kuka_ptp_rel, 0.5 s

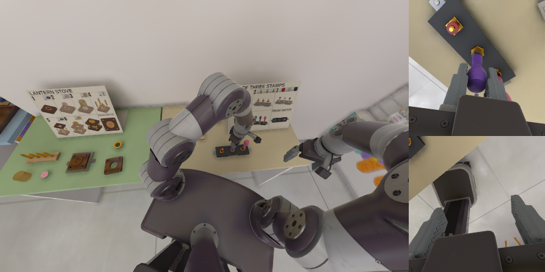R joints 19 -13 21 124 0 47 -20, 295 -272 276, 1 0 -100, 0 -100 0, 94. L joints -33 28 28 95 1 29 98, 384 -27 106, 0 -1 -100, 91 -41 1, 27. Torso joints 785. Base. Camera 4 21 784, 47 17 -86, 33 -94 0

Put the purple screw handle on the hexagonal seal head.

R: PTP_REL {A1 0.06, A2 -0.03, A3 0.00, A4 0.03, A5 0.02, A6 0.00, A7 -0.07}
L: PTP_REL {A1 -0.01, A2 -0.17, A3 0.36, A4 -0.24, A5 0.27, A6 0.13, A7 -64.07}
L: GRIP(21.3)
